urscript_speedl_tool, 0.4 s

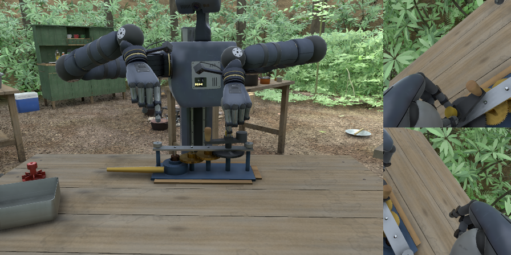R -110 171 747, 0 100 0, 42 0 -91, 72, tips 15 -12 123, 16 105 124, 6 45 79, -10 40 73, -21 38 69. L 103 233 774, -1 100 0, 4 0 100, 5, tips 16 -32 124, 16 -58 125, 7 -45 63, -10 -43 56, -22 -42 51. Base. Camera 360, 0 27 96, 100 1 0

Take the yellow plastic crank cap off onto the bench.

speedl(in_tool([0.000, 0.000, 0.000, 0.00, 0.00, 0.00]), a=5) # right
rq_move(64) # right
set_thumb([0.000, 0.000, 0.000]) # right
set_index([0.000, 0.000, 0.000]) # right
set_middle([-0.001, -0.003, -0.010]) # right
set_ring([0.000, 0.000, -0.004]) # right
set_little([-0.001, 0.002, -0.006]) # right
speedl(in_tool([-0.001, 0.002, -0.008, 0.00, 0.00, 0.00]), a=5) # left
rq_move(255) # left
set_thumb([0.000, 0.000, 0.000]) # left
set_index([0.000, 0.000, 0.000]) # left
set_middle([0.000, 0.000, 0.000]) # left
set_ring([0.000, 0.000, 0.000]) # left
set_little([0.000, 0.000, 0.000]) # left
set_base([0.000, 0.000, 0.000])
